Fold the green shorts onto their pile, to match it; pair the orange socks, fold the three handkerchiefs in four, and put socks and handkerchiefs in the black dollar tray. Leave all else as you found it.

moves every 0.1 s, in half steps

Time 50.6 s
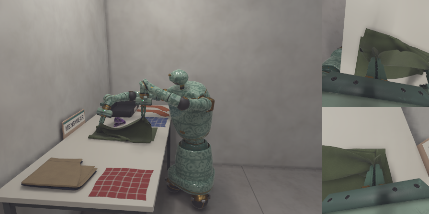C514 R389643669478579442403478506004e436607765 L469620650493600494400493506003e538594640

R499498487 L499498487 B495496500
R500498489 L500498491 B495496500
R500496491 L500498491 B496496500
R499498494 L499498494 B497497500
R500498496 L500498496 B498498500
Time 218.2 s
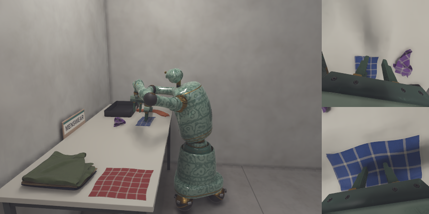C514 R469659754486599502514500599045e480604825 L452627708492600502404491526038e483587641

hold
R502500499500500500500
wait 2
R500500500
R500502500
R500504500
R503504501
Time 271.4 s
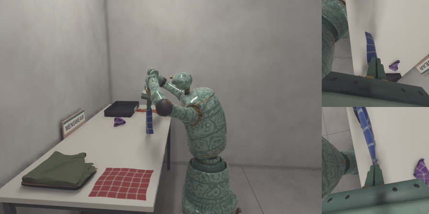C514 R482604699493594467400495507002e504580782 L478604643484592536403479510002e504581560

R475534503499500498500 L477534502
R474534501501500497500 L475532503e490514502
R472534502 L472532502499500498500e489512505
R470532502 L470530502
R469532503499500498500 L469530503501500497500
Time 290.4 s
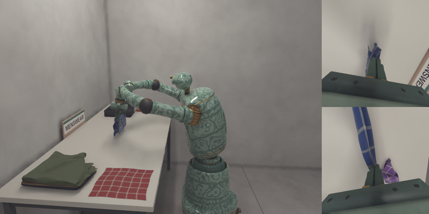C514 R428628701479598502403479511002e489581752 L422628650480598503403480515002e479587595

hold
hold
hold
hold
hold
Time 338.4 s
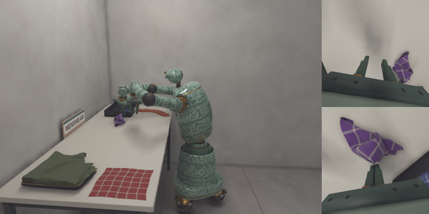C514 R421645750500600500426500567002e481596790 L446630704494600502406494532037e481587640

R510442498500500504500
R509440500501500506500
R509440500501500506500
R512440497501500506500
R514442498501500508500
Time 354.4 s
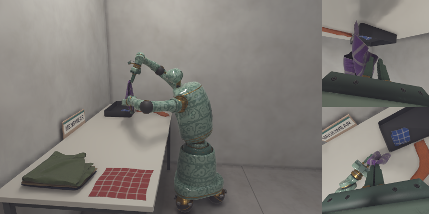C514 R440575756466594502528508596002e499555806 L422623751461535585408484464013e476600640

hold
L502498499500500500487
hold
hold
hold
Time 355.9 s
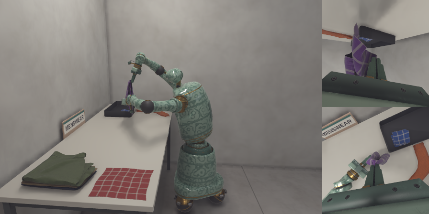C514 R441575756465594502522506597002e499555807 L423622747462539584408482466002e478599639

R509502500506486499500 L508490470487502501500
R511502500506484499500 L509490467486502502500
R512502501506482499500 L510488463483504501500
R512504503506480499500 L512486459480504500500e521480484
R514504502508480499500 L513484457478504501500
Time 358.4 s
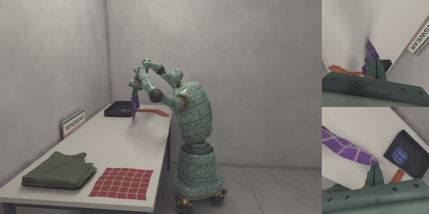C514 R454588757466594504435474571002e500555820 L447594705468590530406465506002e493579632

R507508501504488500500 L518478487487502501500e502486505
R505506502504490500500 L516482491489502500500e502490504
R504506500504492498500 L512486492493502499500e498494505
R504504500502494499500 L509490496496502500500
L505494498
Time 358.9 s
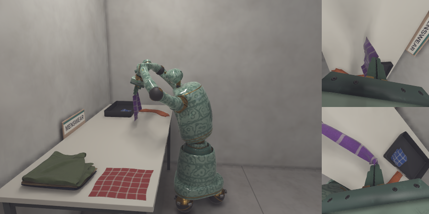C514 R455590758466594504430472565002e499556821 L450590703469592525407465510002e493576634

hold
hold
hold
hold
hold
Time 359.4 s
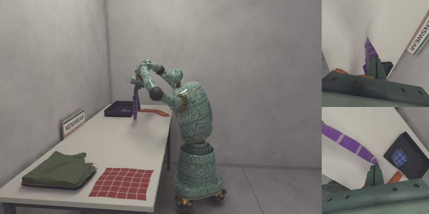C514 R455590758466594504430472566002e499556822 L450590703469592524407465510002e493576634

hold
hold
hold
hold
hold
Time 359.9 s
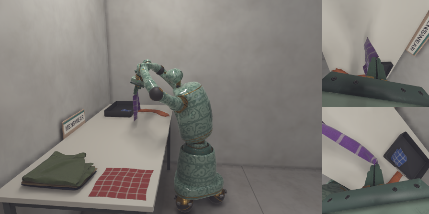C514 R455590758466594504430472566002e499556822 L450590703469592525407465510002e493576634

hold
hold
hold
hold
hold
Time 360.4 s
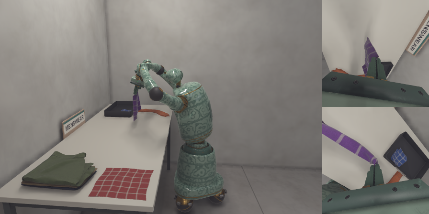C514 R455590758466594504430472566002e499556822 L450590703469592525407465510002e493576634

R502502499 L502502499
R500504500 L500504500
R500508500 L500508500
R498512501502498499500 L498512501499500498500
R498518501 L496518502
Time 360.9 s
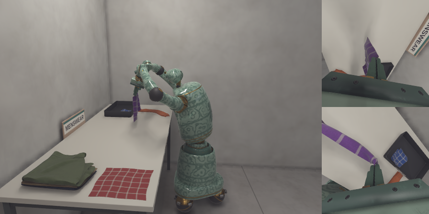C514 R455592758466594504429472565002e499557822 L449592703469592524406466510002e493577633

R496524500 L494522501
R492528501499500498500 L493528499
R490530502 L491532500499500498500
R488536503499500498500 L487534501
R486538502 L486536502499500498500
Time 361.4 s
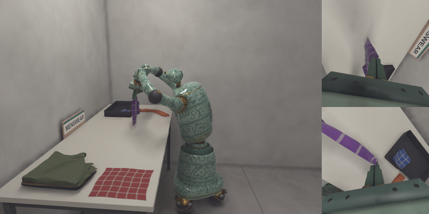C514 R452601758468595504429473565002e495561823 L446601703470593524406467510002e491581633

R481538502501500497500 L483538501498500496500
R479538503500500496500e478530501 L479538503500500496500
R477538504 L477536504
R476536504499500498500 L475536503499500498500
R475534503499500498500 L475534503499502498500
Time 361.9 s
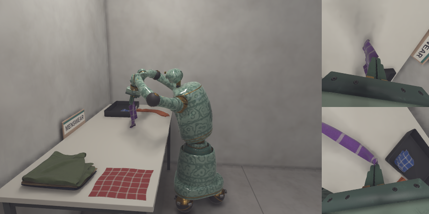C514 R446611759470595503428476565002e490568823 L440611704474594523405471510002e488586633

R475534503 L475534503
R473534503 L473532503
R473534503502500499500 L473532503499500498500
R471534504501500497500 L473532503
R471532504 L470532502
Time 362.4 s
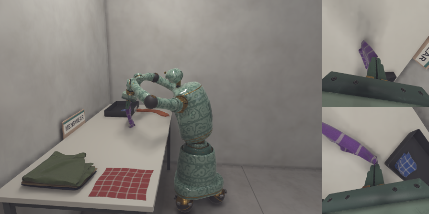C514 R438620759472596504428477565002e487574822 L432620705475594523405472511002e484590635

R471530504 L470530502
R469530505 L469528503500500500500
R469530503 L469528503
R467528504 L467528504501500502500
R467526504501498502500 L467526504502500504500
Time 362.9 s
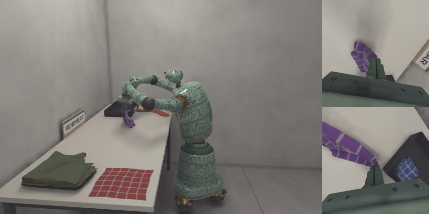C514 R429628760472596503428477565002e484580820 L423628705475594523405472510002e480594638

R467526504500498504500 L467526504
R465526505500500504500 L465526505
R463526506 L464526503500500504500
R463524506501500502500 L464522503
R463522506502500504500 L464520503
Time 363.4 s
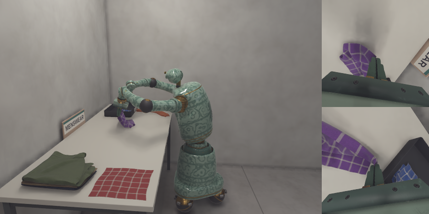C514 R419635762470595503428475565002e481586817 L414635706473594523405470510002e476598641

R463520506 L462520504502500504500
R462520504500500504500 L460520505e486506517
R462518504501500506500 L460518505500500504500
R460516505 L460514505501500506500
R459514506500500504500 L460514503501500506500
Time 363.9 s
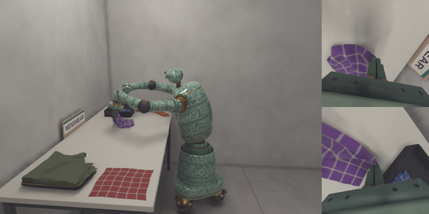C514 R409641763468595504429473565002e479591811 L403641708470592524406467510002e472601646

R460514505501500506500 L460514505501500506500
R463512506 L462512504
R467510504502500505500 L465510505500500504500
R469508503 L470508502500500504500
R474506505500500504500 L475504503500500504500
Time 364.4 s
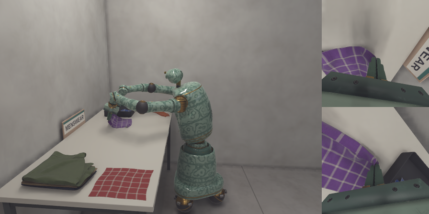C514 R399644764464593504430470565002e479596803 L393644709467591524407464510002e468604652

R480504505 L479502503
R486502502 L486502502501500502500
R491502500501500502500 L491502500
R496500500 L494500501501500502500
hold
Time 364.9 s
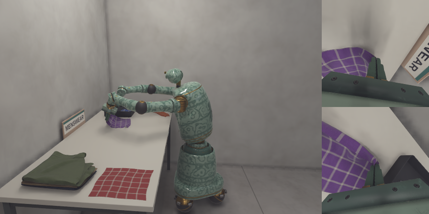C514 R396645764463593504430469565002e479598799 L390645709466591524408463510002e467605654

hold
R500498500
hold
hold
R503496501 L504496498
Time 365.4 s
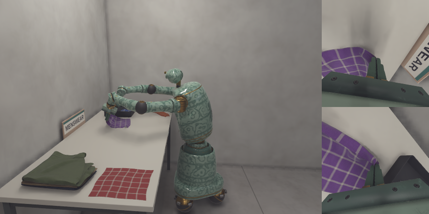C514 R396645764463593504430469565002e479598798 L390645709466591524408463510002e467605655

L504494500
R504492500500498500500 L507492501
R505492502 L509492500500498500500
R507488501500496500500 L513490499500496500500
R509486500 L515486500
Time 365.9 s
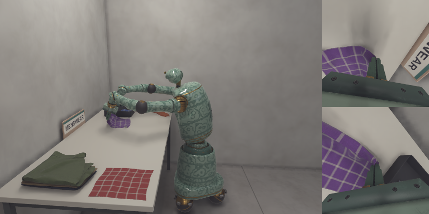C514 R397643764463593503429469564002e479597800 L392643709465591524408463508002e467604653

R510484502502496499500 L520484500500496500500
R512484503502496499500 L523484503500496500500
R514484502500494500500 L525484502500496500500
R516484502500494500500 L527484501500494500500
R519488503500492500500 L531488501500494500500
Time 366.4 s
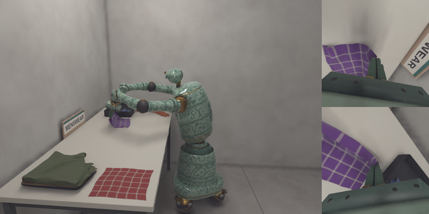C514 R400639764463593502426469560002e479594806 L398640710464591522407462504002e470602650

R521492502501492502500 L534492502500494500500
R521496502499494503500 L534496502501494502500
R523498503499496503500 L534500502499494503500
R525500502499496503500 L536500501499496503500
R525500502501494502500 L537500503500496504500
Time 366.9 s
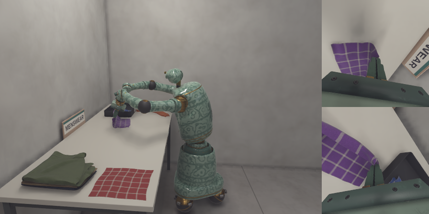C514 R406639765460592500424467556002e480591815 L407639710461590520408460499002e473601645

R527500501501494502500 L537500503500496504500
R527500501499494503500 L537502503501494502500e513490485
R528500503499494503500 L536502501501494502500
R528502503499494503500 L534502502499496503500
R527504501500496504500 L534504502500498504500
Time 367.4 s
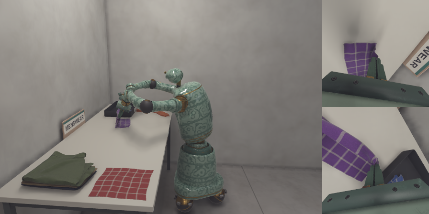C514 R412639766457590497422465552002e481590823 L415640711457588518410457495002e476599641

R525508502500498504500 L534506502500498504500
R527512501500498504500 L534512502500498504500
R528514503 L532514503500498504500
R528518503499498503500 L531518501500498504500
R527520501500496504500 L531520501499498503500
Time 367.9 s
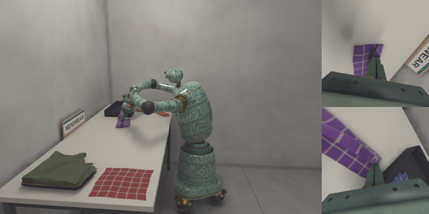C514 R419643766454589496423462551002e482591830 L424644712453586517412453493002e479601637

R527520501e503516521 L529522502499496503500
R525520502500498504500 L527520501500498504500
R525522502 L525520502500498504500
R522522501500500504500 L525522502500500504500
R521524502 L522524501500500504500
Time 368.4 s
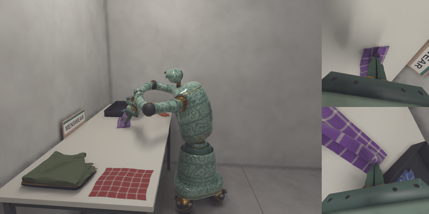C514 R425649767450587495424459550002e483594835 L430650712449585516414450492002e481603635

R521524502502500504500 L520524500
R519522503 L518520501499500503500
R516520502499500503500 L516518502500500504500
R513518501499500503500 L513516501
R511514500 L511516500
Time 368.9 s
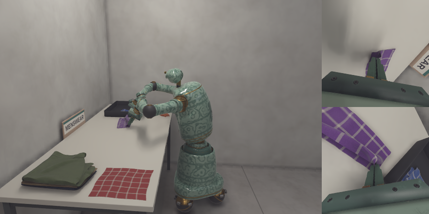C514 R429655767448585495425457550002e483597837 L434655713447583516415447492002e481606634

R509512500 L509512500
R507510501501500502500 L506508499501500502500
R505506502 L504506500
R504502500
hold
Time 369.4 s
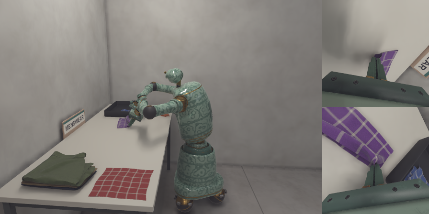C514 R430657767447585496425456550002e483598837 L435658713446583516416447492002e482608634

hold
hold
R500498500498500501510 L502498499498500501510
R500498500498500501517 L502498499498500501511
hold
R502496499500500500508 L503498501500500500506
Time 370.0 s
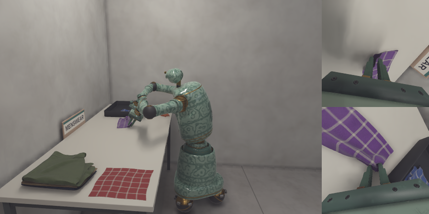C514 R430657767447585495425457551027e483599838 L435657712446583515416447492019e482607634

hold
R500496500
L500498500
hold
hold
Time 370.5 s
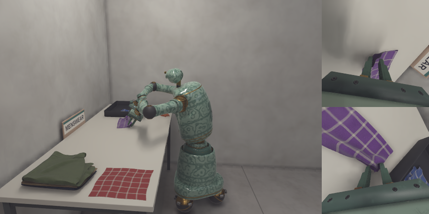C514 R430657767447585495425457551027e483598838 L435657713446583515416447492019e481607634

hold
R507498501 L506498499
R512496503 L513496499
R519494507 L521492497501500497500
R526490510501498497503 L527488497501500497503
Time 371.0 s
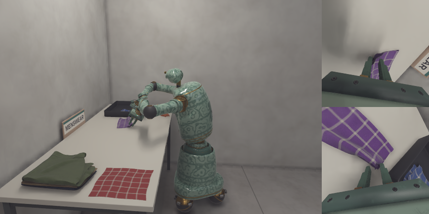C514 R433656768447585495425457551028e484598839 L438656712447583516415448492019e482607634

R531484510502498495500 L531482495500500496500
R532478512500500491500 L532478494500500491505
R529472511500500489500 L532472492501500488500
R525468511501500488505 L527468492501500488508
R518464510501500488500 L519464494501500488500
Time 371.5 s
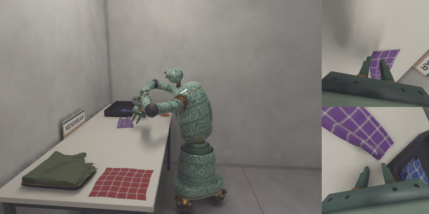C514 R440649771455589495422463550035e486593843 L446650711454587517411455492027e485603631

R510462508502500486500 L513464494501500487503
R506462508502500486500 L507462492501500487500
R505460506501500487503 L506462493501500487500
R504462505501500488500 L504464494501498487500
R503468503501502488500 L502468495500500489503
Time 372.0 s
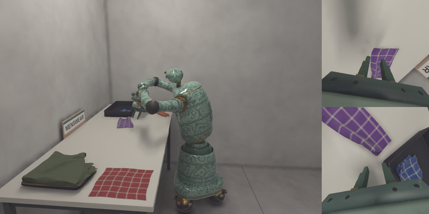C514 R441640773466594496418472549038e488587842 L447640709465592518406466491033e487598631

R501476502 L502476495501500493500
R501484502500500496500 L503484497500500496500
L502492499
hold
hold
hold
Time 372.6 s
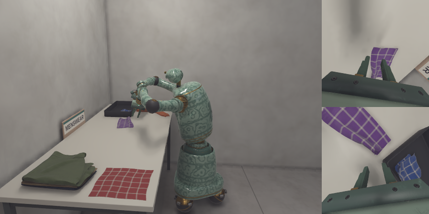C514 R442637773469595497417474549038e488585841 L448637708468593518405469491033e487596631

R501498497500502500500
R500498496500504500503
R497500493499508498500
R494502487498512496500
R494502481497514497500
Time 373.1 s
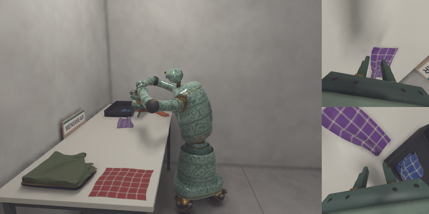C514 R440637771470596498420476555041e487585839 L448637708468593518405469491033e487596631

R492502477497518497504
R489504476496522495500
R488504473495526494503
R488504468495526494500
R488504468496526495503
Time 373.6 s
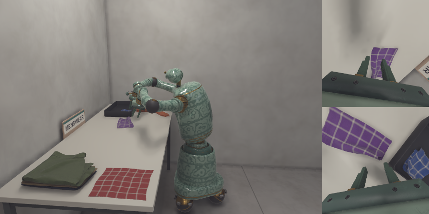C514 R437639764475597500433483572051e484586830 L448637708468593518405469491033e487596631

R489504470496526495500
R489504470495528494503
R488504468495528494500
R486502469496526495503
R487502471496526495500
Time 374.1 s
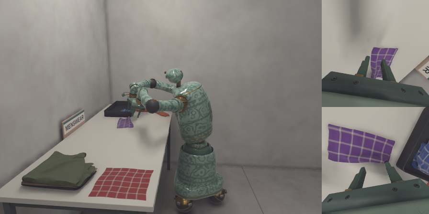C514 R434640756481598502452489587057e481588819 L448637708468593518405469491033e487596631

R487504471494526496500
R488504468494526496500
R488504468495526494505
R488502468495526494500
R487504471496526495500
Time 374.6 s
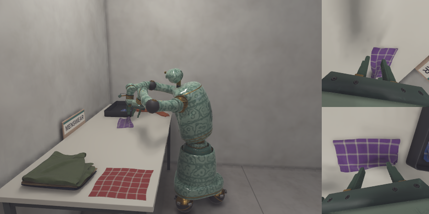C514 R430641747487599501474496597062e480591807 L448637708468593518405469491033e487596631

R488502473496524495500
R491502475496522495504
R493502479497518497500
R493502485497512499500
R496500491497508499500
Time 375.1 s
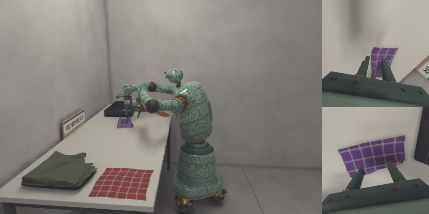C514 R428642742491600500491500600066e480593797 L448637708468593518405469491033e487596631

R498498495500506500500
R500498496500502500500
hold
hold
hold
R500506500
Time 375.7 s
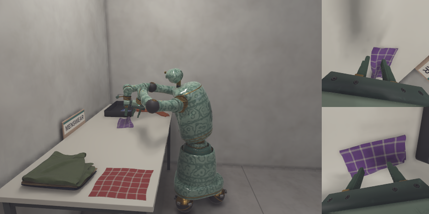C514 R427642741491600499492500600066e480593796 L448637708468593518405469491033e487596631

R500514500
R500526500
R499536498
R498542496
R498544496
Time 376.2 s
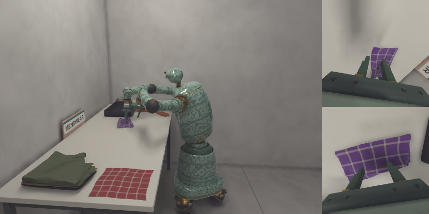C514 R427650740491600499492500600066e479597796 L448637708468593518405469491033e487596631

R500544496
R500540496
R499530498
R500518500
R500508500
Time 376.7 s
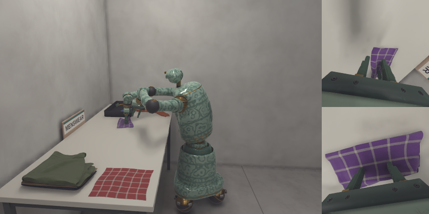C514 R426659740491600499492500600066e479603795 L448637708468593518405469491033e487596631

hold
R502498499
hold
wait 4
R500500500
R500502500
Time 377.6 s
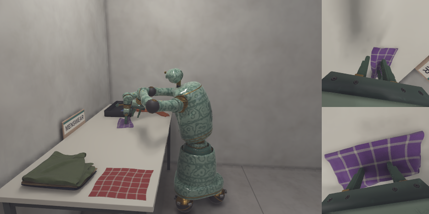C514 R426660740491600499492500600066e479603795 L448637708468593518405469491033e487596631

R502502499
hold
R502500499
hold
R501502502
R501500502
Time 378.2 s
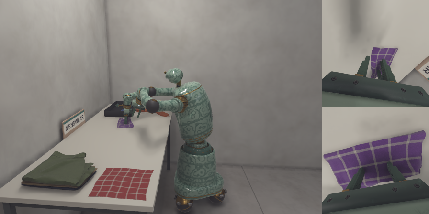C514 R426661740491600499492500600066e479604795 L448637708468593518405469491033e487596631

hold
R502498499
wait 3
R500500500
R500502500
hold
hold
R502500499
R502502499
R500502500
